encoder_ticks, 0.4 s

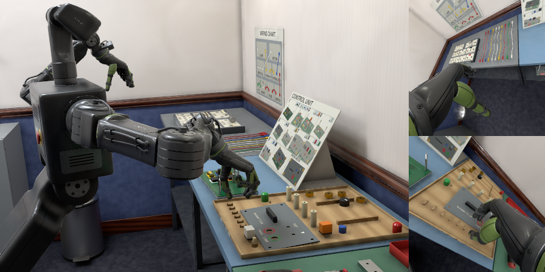R joints 80 74 -88 136 47 -79 79, 400 -279 103, -2 -2 -100, 98 -21 -1, 33, tips 15 23 124, 24 71 125, 6 71 125, -10 40 67, -21 39 59. L joints 108 104 -65 117 86 -99 29, 299 501 321, 0 0 -100, -94 -35 1, 96, tips 15 12 123, 21 -106 124, 4 -106 125, -13 -107 122, -28 -104 102. Torso joints 358. Base. Camera -176 -1339 579, 40 88 -25, 90 -42 -5
2957,2891,1051,3599,2583,1146,2944,33,15,23,124,24,71,125,6,71,125,-10,40,67,-21,39,59,3281,3231,1309,3380,3026,923,2381,96,15,12,123,21,-106,124,4,-106,125,-13,-107,122,-28,-104,102,358,0,0,2048

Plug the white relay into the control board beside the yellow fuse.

2903,3053,1036,3595,2557,1291,2855,33,15,22,124,24,71,126,6,71,125,-10,39,66,-21,39,59,3281,3231,1309,3380,3026,923,2382,96,15,12,123,21,-106,124,4,-106,125,-13,-107,122,-28,-104,102,358,0,0,2048
